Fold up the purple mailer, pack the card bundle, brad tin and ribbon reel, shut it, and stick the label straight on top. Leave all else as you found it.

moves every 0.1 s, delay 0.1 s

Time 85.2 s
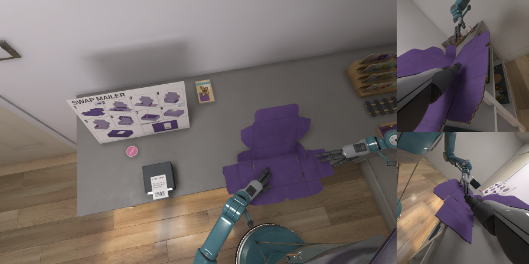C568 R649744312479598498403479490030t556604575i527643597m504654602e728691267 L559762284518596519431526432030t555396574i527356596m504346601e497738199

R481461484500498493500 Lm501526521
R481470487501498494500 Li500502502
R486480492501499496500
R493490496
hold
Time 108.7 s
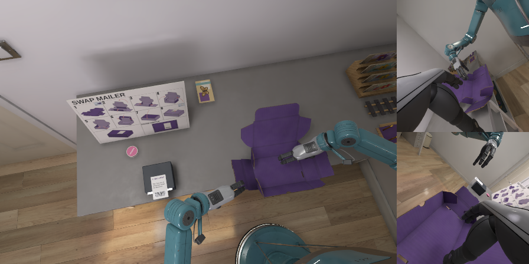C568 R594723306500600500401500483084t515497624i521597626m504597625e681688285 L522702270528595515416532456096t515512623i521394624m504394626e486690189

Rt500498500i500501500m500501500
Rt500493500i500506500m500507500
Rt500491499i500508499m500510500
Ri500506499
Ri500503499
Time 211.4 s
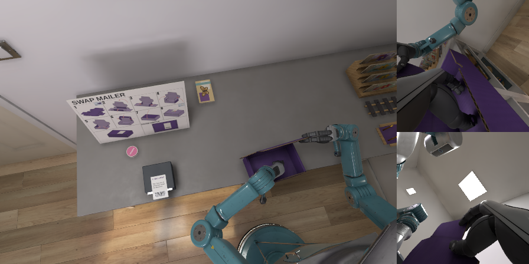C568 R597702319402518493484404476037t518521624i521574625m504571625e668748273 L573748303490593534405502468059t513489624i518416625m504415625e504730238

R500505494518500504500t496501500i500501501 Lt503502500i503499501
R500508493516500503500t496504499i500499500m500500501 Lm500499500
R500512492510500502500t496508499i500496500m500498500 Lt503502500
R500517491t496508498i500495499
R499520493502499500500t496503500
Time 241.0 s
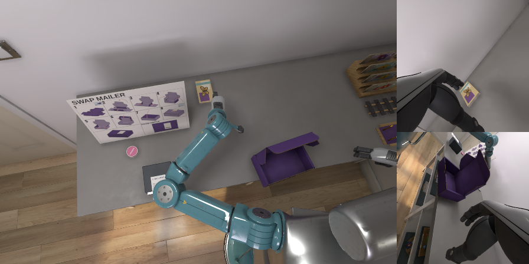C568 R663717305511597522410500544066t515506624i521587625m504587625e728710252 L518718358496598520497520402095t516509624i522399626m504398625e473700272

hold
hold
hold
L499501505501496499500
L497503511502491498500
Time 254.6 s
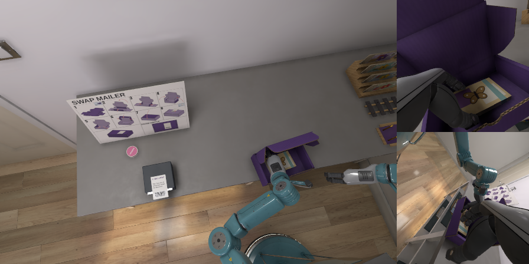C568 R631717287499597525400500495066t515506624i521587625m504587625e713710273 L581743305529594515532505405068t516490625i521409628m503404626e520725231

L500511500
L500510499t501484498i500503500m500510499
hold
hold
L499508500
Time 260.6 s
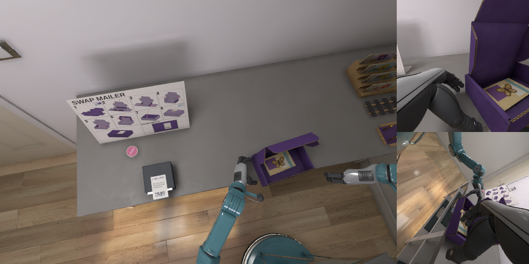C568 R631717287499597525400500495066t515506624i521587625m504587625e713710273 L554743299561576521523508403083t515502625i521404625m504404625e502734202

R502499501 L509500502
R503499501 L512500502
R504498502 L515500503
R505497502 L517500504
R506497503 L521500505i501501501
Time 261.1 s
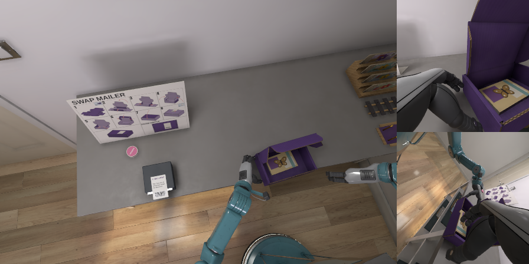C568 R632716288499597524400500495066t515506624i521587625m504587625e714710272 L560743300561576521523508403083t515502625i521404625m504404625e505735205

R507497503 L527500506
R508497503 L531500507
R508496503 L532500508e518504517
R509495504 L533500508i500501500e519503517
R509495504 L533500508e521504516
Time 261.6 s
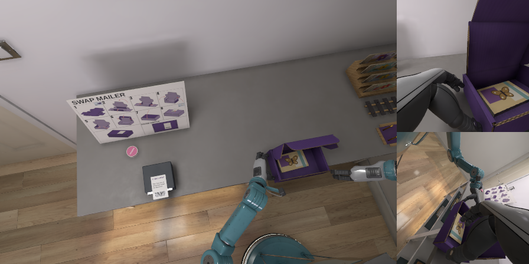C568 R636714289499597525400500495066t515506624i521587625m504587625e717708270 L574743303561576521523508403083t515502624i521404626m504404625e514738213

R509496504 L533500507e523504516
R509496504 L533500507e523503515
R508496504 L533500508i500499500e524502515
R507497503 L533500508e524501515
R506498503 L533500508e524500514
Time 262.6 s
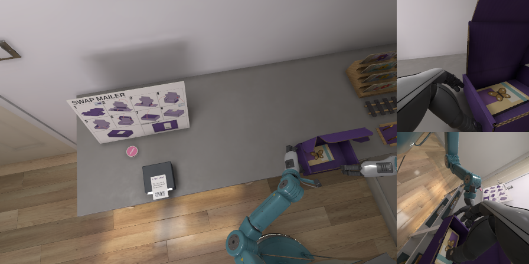C568 R643711293499597524400500495066t515506624i521587625m504587625e722705266 L607743311561577521523508403083t515502624i521404626m504404625e537739227

L495496497
L485492492
L474485490500503504500
L468478491500507509500
L470472497499512516500
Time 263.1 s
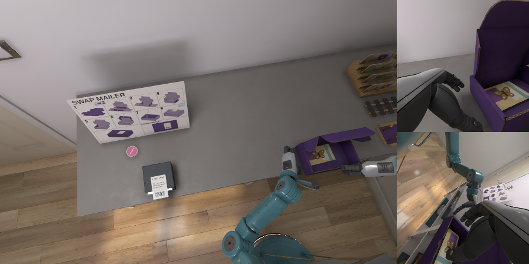C568 R644711293499597525400500495066t515506624i521587625m504587625e723704266 L600738308558579519519510402083t515502624i521404626m504404625e534738227

L476469504498516522500
L480468509498519525500
L482468510498520526500
L484469509498519526500
L486472508498517524500
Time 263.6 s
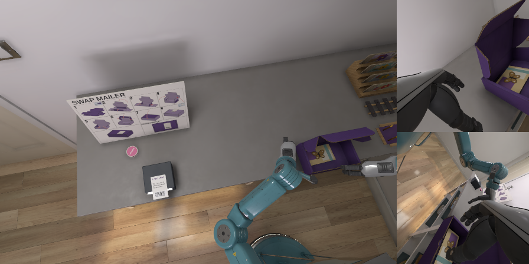C568 R644711293499597525400500495066t515506624i521587625m504587625e723704266 L587722310524597504484508402083t515502624i521404626m504404625e525716239

L489479506498513518500
L492486504499509512500
L496494502500505506500
L499498501
hold
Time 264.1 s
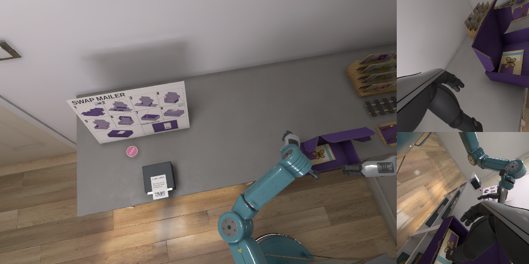C568 R644711293499597525400500495066t515506624i521587625m504587625e723704266 L582714312500600500465500406083t515502624i521404626m504404625e527700245

hold
B501502503
B503507512
B505515524
B507524536
B509531547
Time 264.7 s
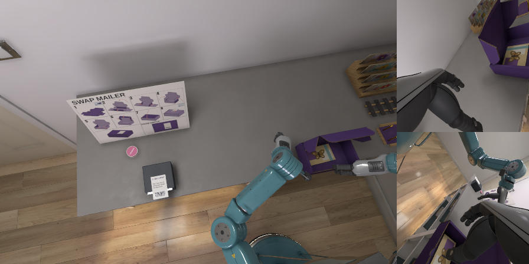C568 R633711294497597524401500490066t515506624i521587625m504587625e716704270 L570714310500600500470500405083t515502624i521404626m504404625e521700242

B511537556
B512541564
B513545570
B513547573
B514548574
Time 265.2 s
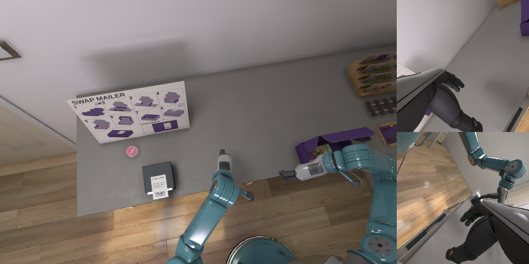C568 R580711290492597523406500466066t515506624i521587625m504587625e669704286 L515714291500600500494500400083t515502624i521404626m504404625e486700215

B513547573
R500500500 B513545570
B512542565
B511537557
B509531548
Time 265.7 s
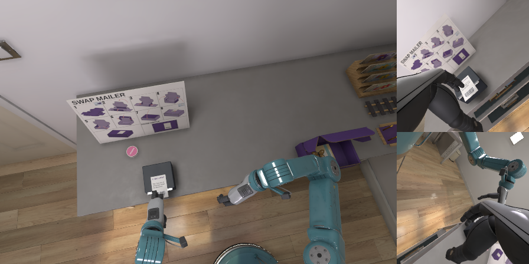C568 R523711271486597520418500442066t515506624i521587625m504587625e609705291 L460714255500600500521500402083t515502624i521404626m504404625e452700173

B507524538
B505516526
B503508513
hold
hold
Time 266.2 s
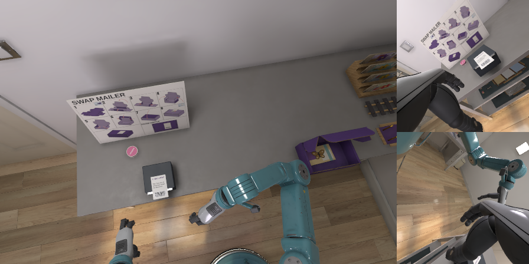C568 R503711259484597519425500434066t515506624i521587625m504587625e582704287 L442714236500600500531500405083t515502624i521404626m504404625e441701150

hold
hold
hold
hold
R501500507497503500500t500499500i500501500m500501500 L500499501t500498500i500501500m500502500
R501500517494507501500 L499499502t500495500i500504500m500505500
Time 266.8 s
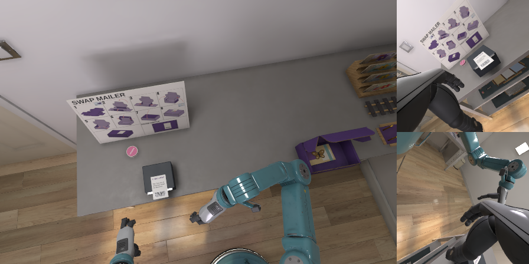C568 R504711260484597519425500434066t515506624i521587625m504587625e582704287 L443714237500600500531500405083t515502624i521404626m504404625e441700150

R503500530489513501500 L498498504
R504500541485518501500 L498497506t500496500i500503500m500504500
R505500549482521502500e526499492 L497496508i500503500
R505500552481523502500e517506493 L496496509t500498500i500501500m500501500
R506501553481524501500 L495496510t500492500i500504500m500503499
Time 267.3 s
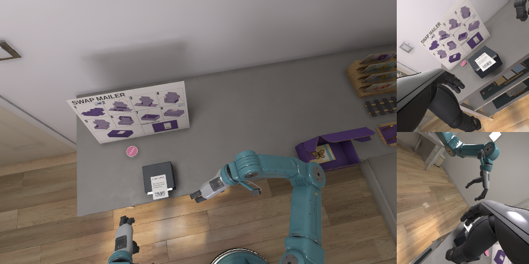C568 R505711274484599503412488453068t515505624i521588625m504588625e594703284 L442713239500600500531500405073t515497625i521408626m504409625e442699152

R505501553481524501500 L494495512t499500500i500499500m500501500
R506501554481524502500 L494494513t500494500i500504500m500503500
R506501553481524502500 L494494513t500503500i500500499m500499501
R506501553480524502500 L494494513m500499500
R506501552480523502500 L495494512i500499500e505486508
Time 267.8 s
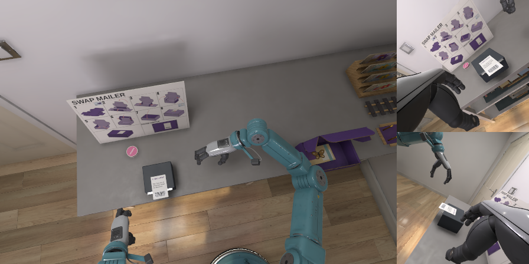C568 R508711301476594476403475502068t515505624i521588625m504588625e597706283 L439710245500600500531500405065t515492625i521411626m504412625e445694158

R506502552481523502500 L495494511e504484506
R506502552481524501500 L495495509e504487505
R506502549482523501500 L496497507e503490505
R505502543484520501500 L497498506e502491503
R503501532488515501500 L498498505e502492502
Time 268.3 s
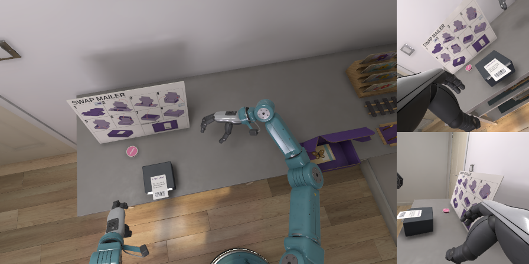C568 R512711329457580457416482551068t515505624i521588625m504588625e592704285 L436707251500600500531500405069t515495625i521411625m504411625e447687162

R501500521492510500500 L499498503e501493501
R500500510496505500500 L499499501
hold
hold
hold
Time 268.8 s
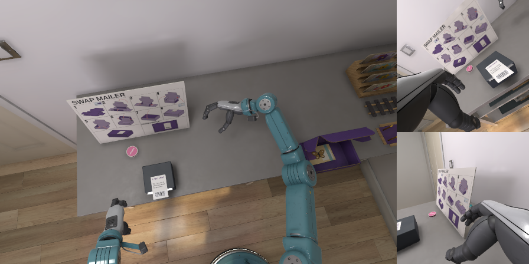C568 R513711341447571454428491569068t515505624i521588625m504588625e587703287 L435707253500600500531500405069t515495625i521411625m504411625e448684162

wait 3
R500499501
hold
R500500500
hold
hold
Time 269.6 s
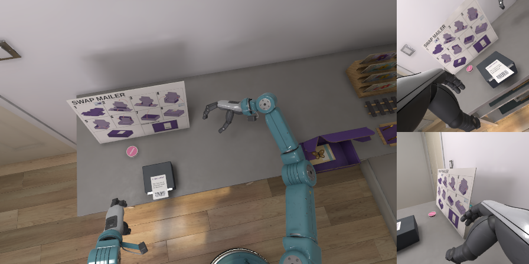C568 R513711341447572454428491569068t515505624i521588625m504588625e586703287 L435707253500600500531500405069t515495625i521411625m504411625e448684162

B501497500
B506490501
B513479503
L500501503 B520469504
B525460505
B528453506
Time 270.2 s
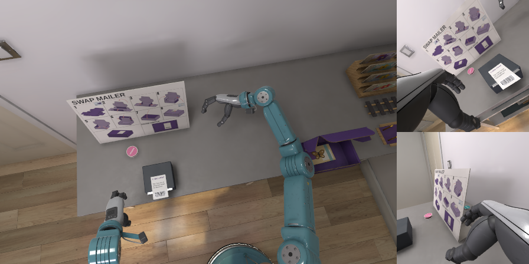C568 R512711350448572454428491568068t515505624i521588625m504588625e586703297 L435707261500600500532500405069t515495625i521411625m504411625e448684171

B531449506
B533447506
B533448506
B531451507
B527456506
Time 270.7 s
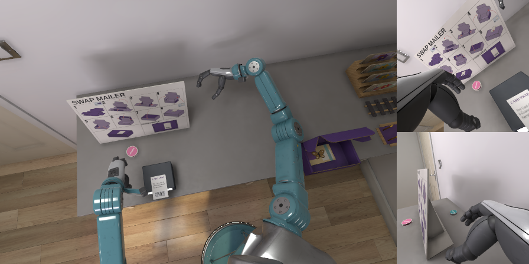C568 R507711383449572453426491567068t515505624i521588625m504588625e582703330 L432707292500600500534500406069t515495625i521411625m504411625e447684202

B523462505
B518471503
B512481502
B505492501
hold
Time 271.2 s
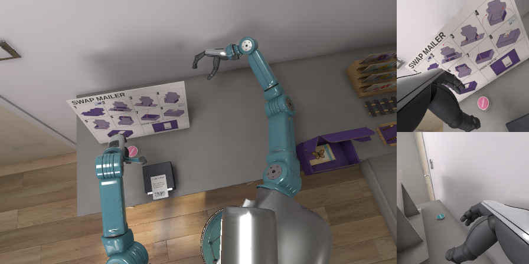C568 R503712404450572452425491565068t515505624i521588625m504588625e579703353 L430707312500600500535500406069t515495625i521411625m504411625e447684222

hold
hold
hold
hold
hold
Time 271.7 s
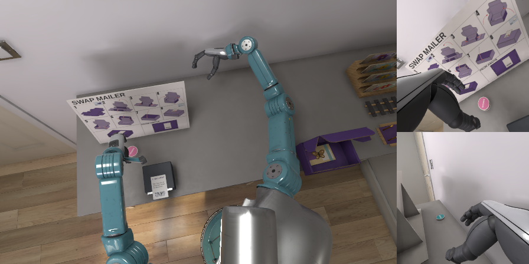C568 R503711404449572452425491565068t515505624i521588625m504588625e579703353 L430707312500600500535500406069t515495625i521411625m504411625e447684222

R500502500 L500502500
R499509501e495512500 L499509501e500516504
R498518501e492524501 L499518501e498532507
R498526501499500499500e493531501 L498527501499500499500e496540508
R499526500e495532501 L499527501e495540507
R500523499e496531501 L500523500e495537506
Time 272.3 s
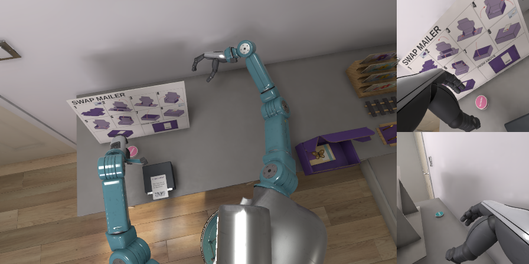C568 R502717404450572452425491565068t515505624i521588625m504588625e577711353 L429712312500600500535500406069t515495625i521411625m504411625e446696225

R501520500e497528501 L501520499e495534506
R501518500e496527502 L501518500e495532506
R501513499e496526502 L501512500e496529508
R501505499501500501500e496517502 L501504499500500501500e499518507
R501499499 L501498499e501506503
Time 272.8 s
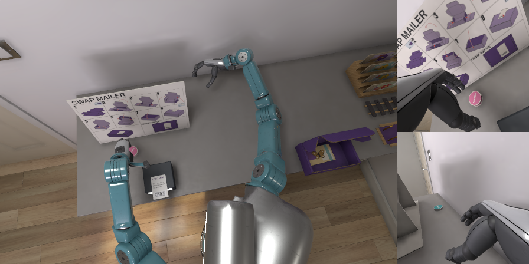C568 R503729404450572452425492566068t515505624i521588625m504588625e575727354 L429725312501600500535499406069t515495625i521411625m504411625e443714228

hold
hold
hold
hold
Re508492501
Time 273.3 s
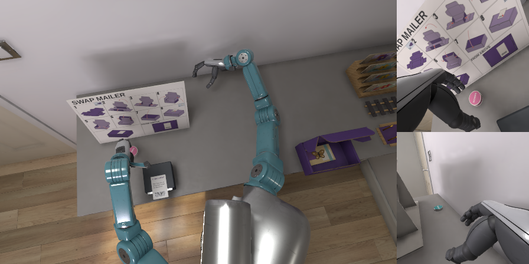C568 R503729404449572452425491566068t515505624i521588625m504588625e574729354 L429724312500600500535500406069t515495625i521411625m504411625e443715229

Re517483501
Re520478501
Re518477501
Re516475501 L500501500
Re513474501
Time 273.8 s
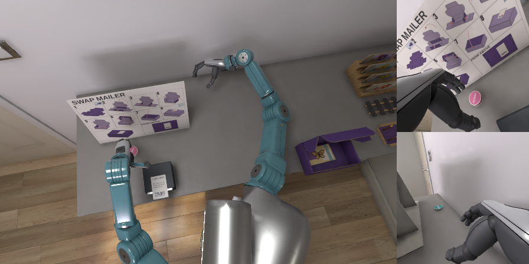C568 R503729404449572452425491565068t515505624i521588625m504588625e582720355 L430724312500600500535500406069t515495625i521411625m504411625e443715229

Re509479500
hold
hold
hold
hold
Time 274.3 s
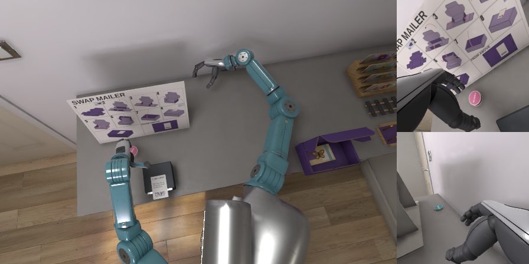C568 R503729404449572452425491565068t515505624i521588625m504588625e586712355 L430724312500600500535500406069t515495625i521411625m504411625e443715229

R499500500i500501500m500501500
R491501499t500498500i500502500m500502500 L499502502500499500500
R481501498499501500500 L498504504500498500500e499498499
R466502497499503500500 L496506507500497500500e499495499
R454502495499504501500 L494508509500496500500e499493499
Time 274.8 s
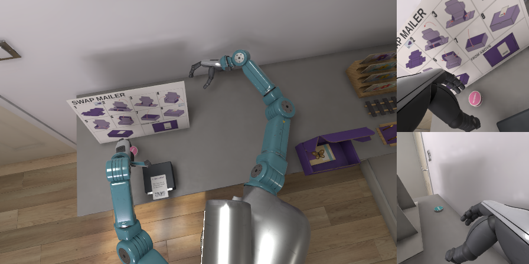C568 R497729404449571452426491566071t515504625i521590625m504590625e583714355 L429726313500600500537500407069t515495625i521411625m504411625e443715229

R447502494500504501500 L493512512501494500500e500492501
R446503494500504501500 L491515513500493500500e502492503
R447506494499504502500 L491516514500493500500e504492506
R448510493498504503500 L493516514500494500500e505494506
R449512493498505503500 L494514511501495500500e504496505
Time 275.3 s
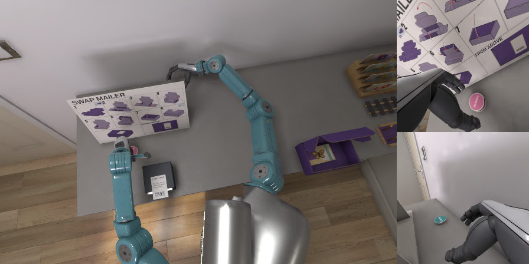C568 R469732401444569455431491572071t515504625i521590625m504590625e564722358 L425733320500600499548499412069t515495625i521411625m504411625e444710231

R452512493498505503500 L496512508501497500500e503497504
R463510495498504503500 L498509506e503497503
R475508497499503502500 L499506504500499500500e502498502
R488504498
R496501499
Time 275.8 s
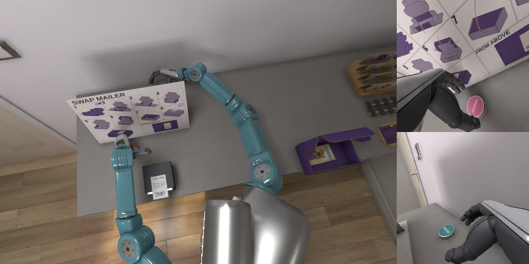C568 R449736398438565456436490576071t515504625i521590625m504590625e548727356 L423738324500600500551500414069t515495625i521411625m504411625e446708233

hold
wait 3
R500501500
hold
hold
hold
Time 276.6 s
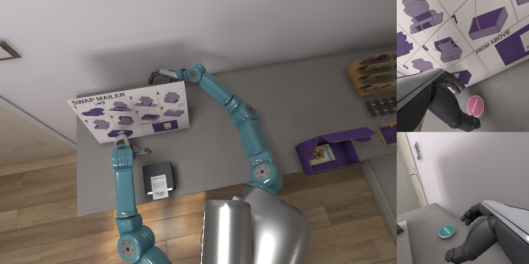C568 R448737398438565457436490576071t515504625i521590625m504590625e548727356 L423738323500600500551500414069t515495625i521411625m504411625e446708233

R493503498 L499504500
R484506496500501501500 L499508500e498501498
R472510494499503501500 L499512501e497500497
R465512493499504501500 L500513501e497500497
R468513493 L500514501e498502497
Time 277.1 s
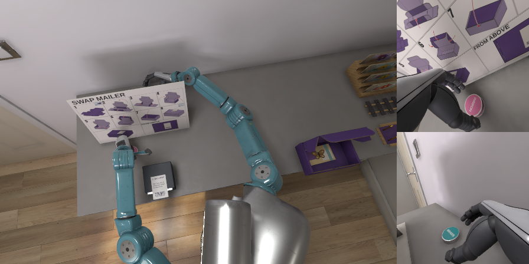C568 R440740396436564458438490578071t515504625i521590625m504590625e543728355 L423741324500600500551500414069t515495625i521411625m504411625e445709232

R476513495500502501500 L500513500e498502498
R485514498 L500511500e498502498
R490513499 L500509500e499502498
R494510499 L500507500e499500498
R496506499 L500505500e499499499
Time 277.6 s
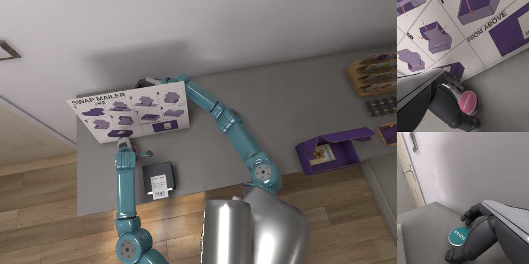C568 R429747395435564459440490580071t515504625i521590625m504590625e532729351 L423748324500600500552500414069t515495625i521411625m504411625e445710231

R498504500 Le499499499
hold
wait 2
Rt499505500i500494500m500494500 Lt500496500i500504500m500505500
Rt499511500i500488500m500489500
Rt499512500i500488500m500488500 Lt500496500i500504500m500505500
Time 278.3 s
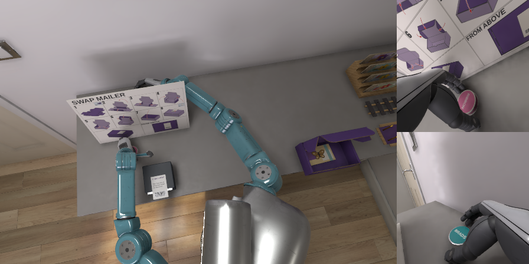C568 R429748395435564459440490580070t516504625i521588625m504589625e531730351 L423748324500600500551500414068t515495625i521412626m504411625e444709231

Rt500511500i500488500m500488500 Lt500496500i500505500m500505500
Rt500509500i500495500m500495500 Lm500505500
Rt500498500i500499500m500499500 Lt500496500i500505500m500505500
Rt500502499i500499499m500498499 Lt500496500i500505500m500505500
Rt500507499i499495499m500496499 Lt500496500i500505500m500505500
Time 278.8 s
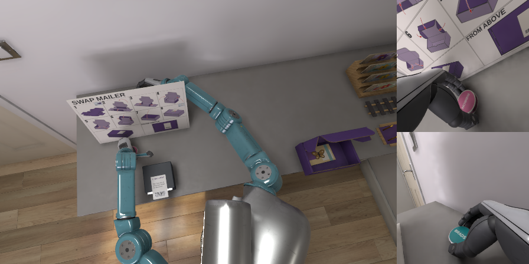C568 R429748395434564459440489580045t515516625i521574625m504578626e531730351 L423748324500600500551500414056t515489625i521418625m504419625e444709231

Rt500512498i499493499m500495499 Lt500496500i500505500m500505500
Lt500496500i500505500m500505500
Rt500512498i500494499m500492499 Lt500496500i500505500m500505500
Ri500493499m500491499 Lt500501500i500505500m500505500
Lt500501500i500506500m500499500
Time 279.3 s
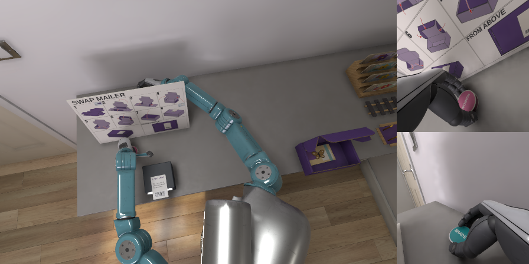C568 R429748395434564459440490580042t515518624i521571625m505578625e531730351 L423748324500600500551500414044t515484625i521424626m504426625e444709231

Lt500496499i500502499m500500499
Lt500489498i500504499m500501499
Lt501484498i500507499m500504499
Li500508499m500505499
Li500509498m500506499
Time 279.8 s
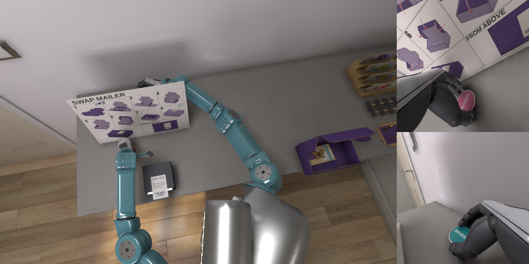C568 R429748395434564459440489580042t515517624i521570625m505578626e531730351 L423748324500600500551500414041t515482624i521426625m504427625e444709231

hold
hold
R500498499 L500500500
R502494499 L500498500
R507488500 L500496500e499492499
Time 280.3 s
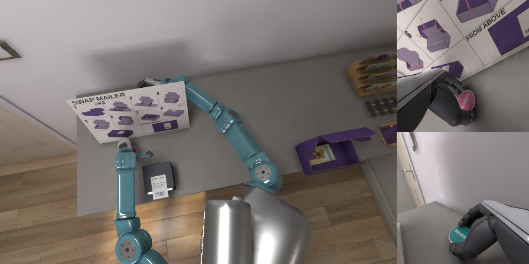C568 R429748395435564459440490580042t515517624i521570625m505578626e531730351 L423748324500600500552500414040t515482624i521426625m504428625e444709231

R515483502500499500500 L500493500e499489498
R528480505500498500500 L500491499e498490498
R539480507500497500500 L500490498e498491498
R546481508500496500500 L500486498e498487497
R549481508500495500500 L501482497e498483497
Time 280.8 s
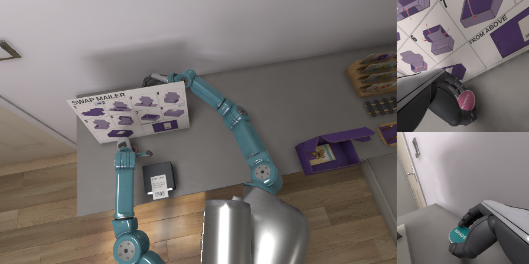C568 R440740396436564458439490578042t516517624i521570625m504577626e542728355 L423745323500600500552500414040t515482624i521426625m504428625e443705230

R550484508500496499500 L501480496e498481496
R550486508500496499500 L501477495500501500500e497479494
R551488507500496499500 L503474492e496478491
R551490507500496499500 L504474490500502500500e495481489
R552491507501495499500 L505475487500503500500
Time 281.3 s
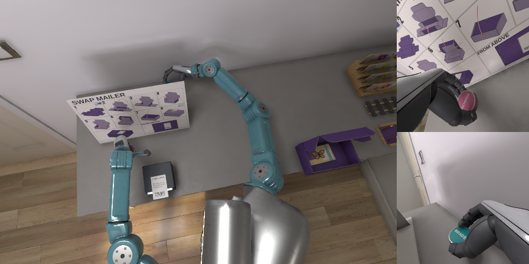C568 R467731400440565454433490574042t516517624i521570625m504577626e563724357 L424733321500600500551500414040t515482624i521426625m504428625e442694227

R553494506501495499500 L505478485500504500500
R552496505501496499500 L505482486500504499500
R549497505501497498500 L505484488499504499500
R538497504501497498500 L504489491
R525498502e516484497 L503494494500502500500
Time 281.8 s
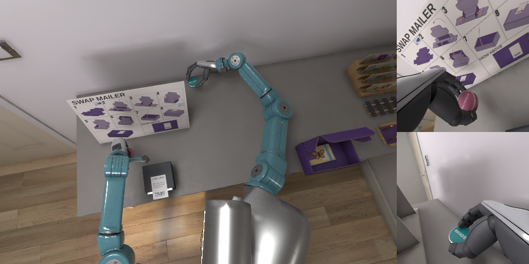C568 R493728402444567451428490569042t516517624i521570625m504577626e583716355 L426723314500600500546500411040t515482624i521426625m504428625e438689220

R512500501 L501497498
R504500500
hold
hold
R500499500500499500500 L500499499
